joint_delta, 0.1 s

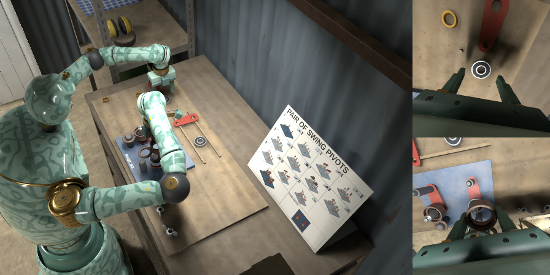R joints 112 25 -75 109 -125 133 32, 435 -75 161, 0 0 -100, 11 -99 1, 60. L joints 99 43 -77 83 130 -125 -4, 586 277 69, 0 0 -100, 100 4 0, 70. Torso joints 230. Base. Camera 207 -960 1233, 28 59 -75, 90 -44 -1

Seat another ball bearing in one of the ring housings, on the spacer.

R479472509512488499570490 L500499500500500500501500 B500500500
